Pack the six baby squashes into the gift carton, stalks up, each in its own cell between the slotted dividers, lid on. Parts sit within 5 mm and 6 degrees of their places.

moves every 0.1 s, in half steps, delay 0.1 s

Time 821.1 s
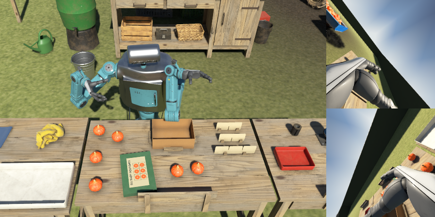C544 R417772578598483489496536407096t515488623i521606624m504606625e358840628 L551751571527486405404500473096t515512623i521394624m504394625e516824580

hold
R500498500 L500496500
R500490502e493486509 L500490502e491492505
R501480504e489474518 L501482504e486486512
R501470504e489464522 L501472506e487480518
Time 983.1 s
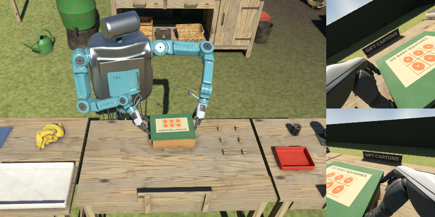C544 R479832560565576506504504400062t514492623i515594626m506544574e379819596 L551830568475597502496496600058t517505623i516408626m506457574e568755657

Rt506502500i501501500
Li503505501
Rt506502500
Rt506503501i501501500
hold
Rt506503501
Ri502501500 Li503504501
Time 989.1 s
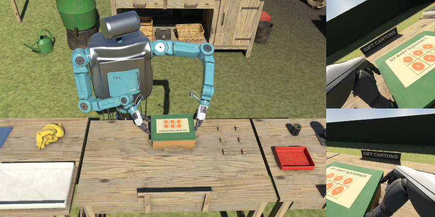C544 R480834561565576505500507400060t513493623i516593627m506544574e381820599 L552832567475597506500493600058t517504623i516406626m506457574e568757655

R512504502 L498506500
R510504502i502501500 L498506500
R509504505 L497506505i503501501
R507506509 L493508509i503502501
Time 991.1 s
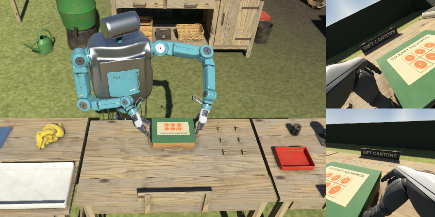C544 R479842564564577500499500400065t517492624i516600625m506544574e378821603 L555842569472596501501500600062t517507624i517404626m506457574e568760655

Lt499502500
hold
hold
R494496499 L506498501
R486492498 L514492502
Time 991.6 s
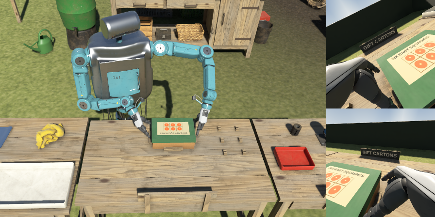C544 R479842564564577500499501400068t515490624i515603625m506544574e378821603 L555842569472596501501500600068t515510624i515397625m506457574e568760655

R473476496 L527476506
R462460491 L538456510
R457440486e472494478 L543440518
R459432484e477492471 L542430522
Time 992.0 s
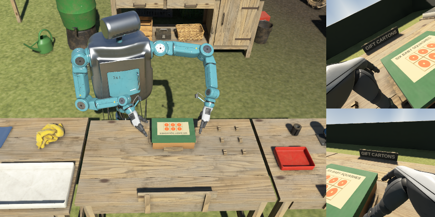C544 R474837563564577500499501400069t515490624i515603625m506544574e374821602 L561837571472596501501500600068t516510624i515397625m506457574e568757657

R468440487e486492476 L531440520
R478460491e492494485 L522460513
R489478494e497498490 L511480506
hold
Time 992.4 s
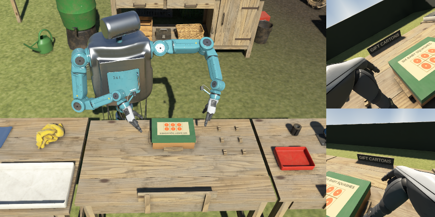C544 R467826560564577500499501400069t515490624i515603625m506544574e371819597 L567826574472596500501500600068t515510624i515397625m506457574e568750661

hold
hold
hold
hold
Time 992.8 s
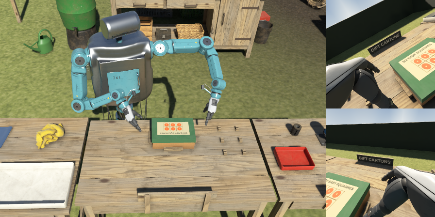C544 R467824560564577500499501400069t515490624i515603625m506544574e371819597 L568825575472596500501500600068t515510624i515397625m506457574e568749661

hold
hold
hold
hold
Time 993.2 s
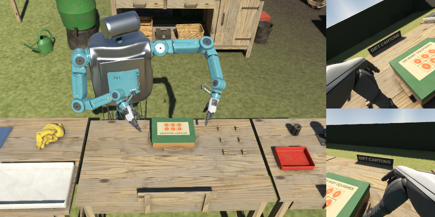C544 R467825560564577500499501400069t515490624i515603625m506544574e371819597 L568825575472596500501500600068t515510624i515397625m506457574e568749661

hold
hold
hold
hold
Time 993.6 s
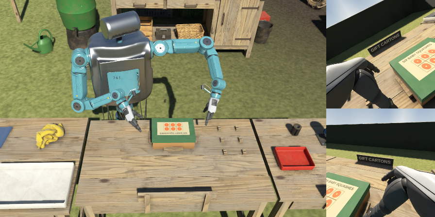C544 R467825560564577500499501400069t515490624i515603625m506544574e371819597 L568825575472596500501500600068t515510624i515397625m506457574e568749661

done
